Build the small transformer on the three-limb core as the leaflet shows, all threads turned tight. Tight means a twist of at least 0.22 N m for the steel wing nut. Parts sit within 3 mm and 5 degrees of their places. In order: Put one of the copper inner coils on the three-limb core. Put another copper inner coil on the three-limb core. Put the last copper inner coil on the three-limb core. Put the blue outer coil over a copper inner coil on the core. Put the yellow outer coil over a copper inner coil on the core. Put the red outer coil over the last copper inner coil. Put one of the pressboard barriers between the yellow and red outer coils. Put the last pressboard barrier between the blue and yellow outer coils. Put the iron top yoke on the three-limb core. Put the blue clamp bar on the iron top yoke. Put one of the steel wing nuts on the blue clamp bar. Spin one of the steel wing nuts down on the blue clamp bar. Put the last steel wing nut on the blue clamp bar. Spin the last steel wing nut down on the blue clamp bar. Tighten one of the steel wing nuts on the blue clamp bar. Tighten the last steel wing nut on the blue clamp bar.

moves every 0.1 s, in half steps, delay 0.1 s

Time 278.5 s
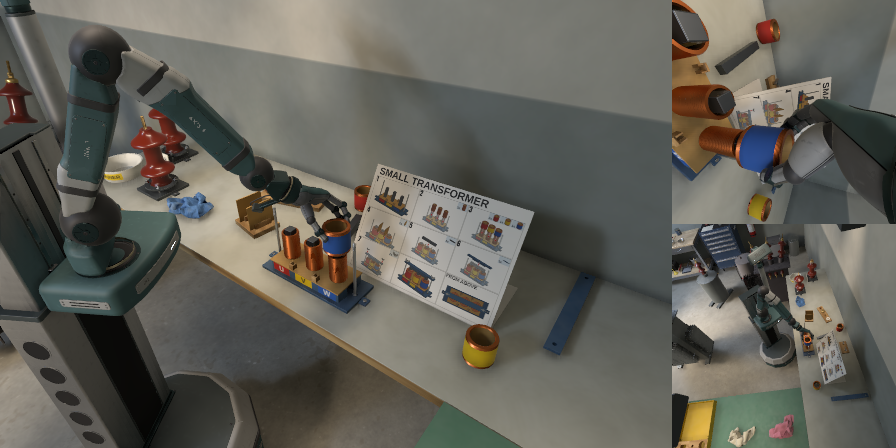C535 R493656465551577463559500581063t515507624i522584625m504585625e396546445

hold
R500506500
R500516500501502499500
R501526499i498488499m501493499
R500530500
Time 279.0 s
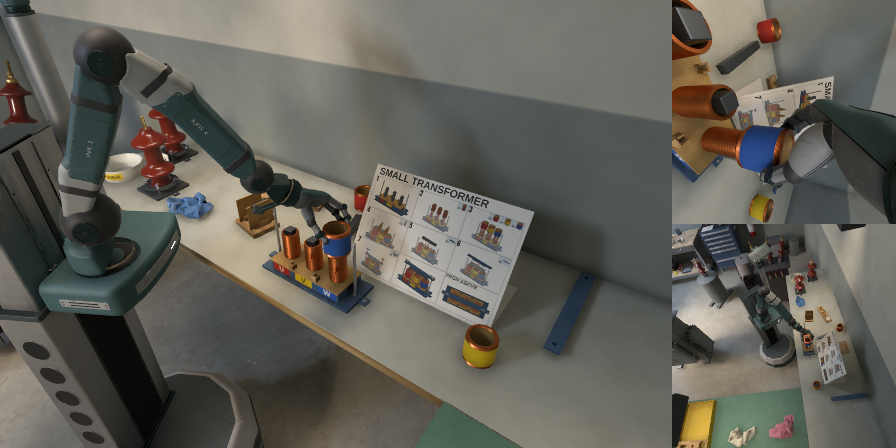C535 R494659465551577463559499581063t515507624i522584625m504585625e398546445

R500538500
R497546500500500500500
R499556499
R499558499
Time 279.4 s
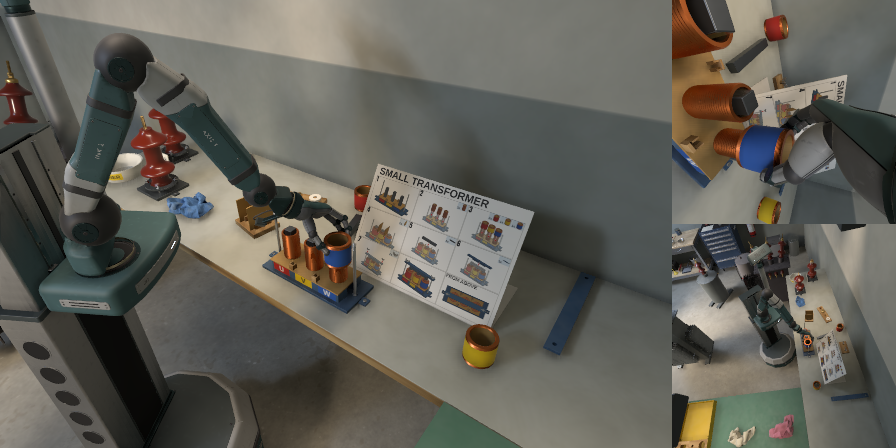C535 R494669465551578463559499581063t515507624i521584625m505585625e407551448

R500552500
R499542501
R499530501
R497520500
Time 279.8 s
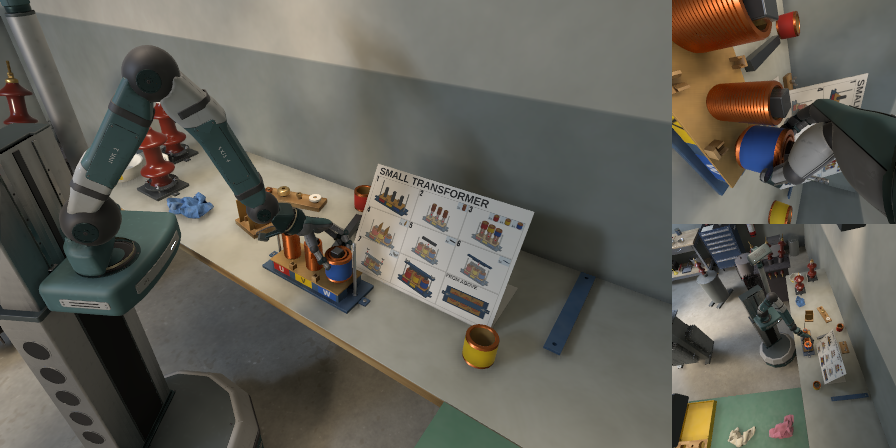C535 R494679465551578463559499581063t515507624i521584625m505585625e414556449

R499508499
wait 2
R500502500t500514500i499491500m500495500
Rt500505500i500497500m500498500
Rt500499500i500501500m500501500
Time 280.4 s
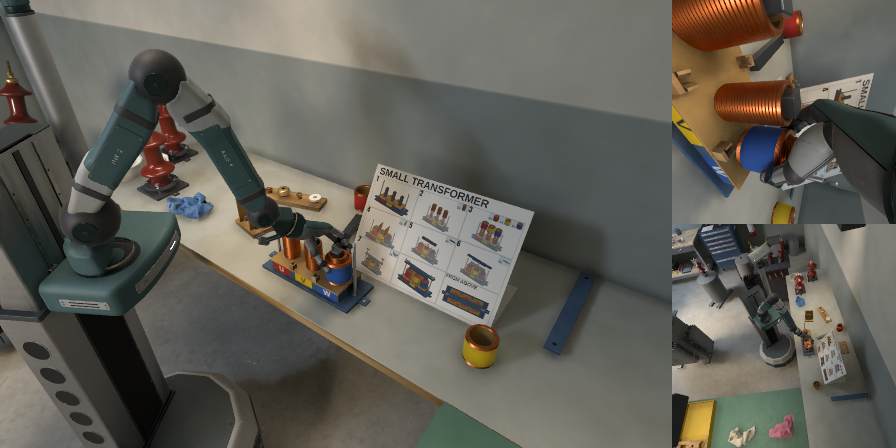C535 R494681465551577463559499581065t515506624i521585625m504586625e417558450

Rt500497500i500503500m500503500
R499500499t500496500i500505500m500505500
Rt501492500i500510500m500509500
Rt501495500i500507500m500506500
hold
